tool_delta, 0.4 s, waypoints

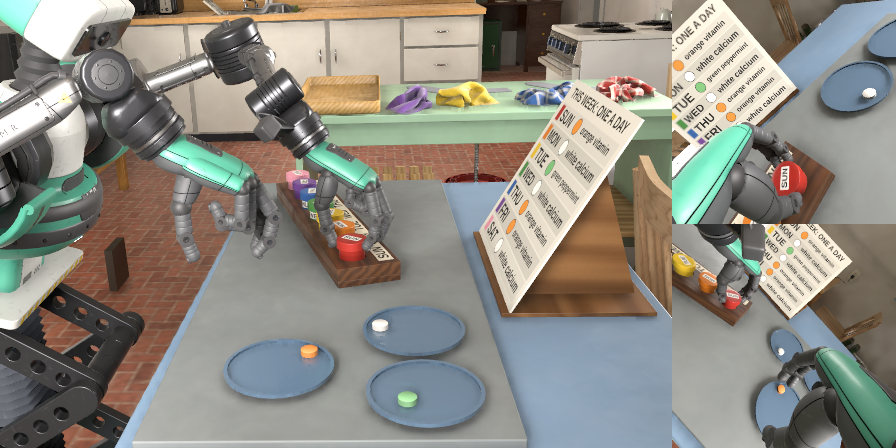R -132 295 771, 0 100 0, 98 0 22, 55, tips 15 11 124, 24 82 125, 7 82 125, -10 40 66, -21 39 60. L 9 368 975, 0 100 -4, -98 0 21, 34, tips 15 -22 124, 24 -70 125, 6 -71 125, -10 -43 56, -22 -42 51. Base. Camera 434, -1 33 94, 100 3 0

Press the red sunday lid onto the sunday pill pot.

R500501500500500500499t500500500i500501500m500500500r500500500l500500500 L499500499499500500505t500503500i500497500m500497500r500500500l500500500 B500500500
